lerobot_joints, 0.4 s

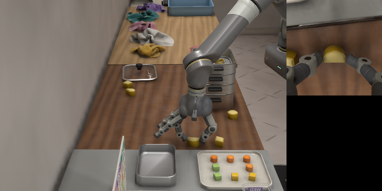R joints -49 52 -22 83 -2 61 30, 584 332 33, 0 -11 -99, 93 -36 4, 41, tips 0 -33 176, 30 125 156, 0 32 178, -30 124 157. Torso joints 716. Base. Camera 972 1703 788, -14 -91 -39, -99 16 -2
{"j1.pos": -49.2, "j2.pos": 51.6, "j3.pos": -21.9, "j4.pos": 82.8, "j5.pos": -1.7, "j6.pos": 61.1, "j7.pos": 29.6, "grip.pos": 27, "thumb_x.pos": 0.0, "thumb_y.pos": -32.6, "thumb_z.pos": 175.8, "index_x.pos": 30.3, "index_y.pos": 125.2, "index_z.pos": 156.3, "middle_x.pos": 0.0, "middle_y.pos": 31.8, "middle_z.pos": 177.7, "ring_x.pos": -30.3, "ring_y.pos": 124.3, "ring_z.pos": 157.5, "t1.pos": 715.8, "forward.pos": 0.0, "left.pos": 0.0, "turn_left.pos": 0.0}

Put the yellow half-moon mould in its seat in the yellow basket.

{"j1.pos": -49.2, "j2.pos": 51.3, "j3.pos": -22.0, "j4.pos": 83.3, "j5.pos": -1.7, "j6.pos": 60.9, "j7.pos": 29.6, "grip.pos": 16, "thumb_x.pos": 0.0, "thumb_y.pos": -28.6, "thumb_z.pos": 174.8, "index_x.pos": 30.3, "index_y.pos": 117.0, "index_z.pos": 163.4, "middle_x.pos": 0.0, "middle_y.pos": 25.7, "middle_z.pos": 176.8, "ring_x.pos": -30.3, "ring_y.pos": 116.5, "ring_z.pos": 164.1, "t1.pos": 715.8, "forward.pos": 0.0, "left.pos": 0.0, "turn_left.pos": 0.0}
